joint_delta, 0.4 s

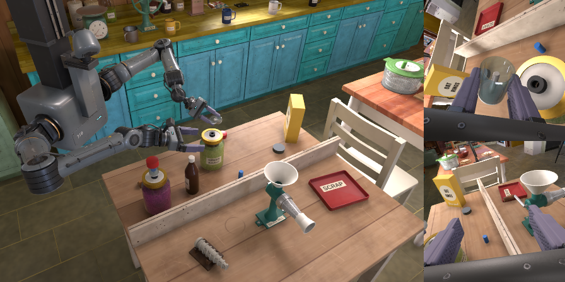R joints 112 39 -104 114 -22 -30 -62, 611 4 385, 78 57 -26, 59 -81 0, 94. L joints 118 66 -115 128 -51 -45 -101, 576 298 277, 88 6 -47, -40 -47 -79, 40. Torso joints 401. Base. Camera 983 -871 1180, -26 72 -64, 94 35 2

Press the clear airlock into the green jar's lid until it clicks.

L471478532526486448697461
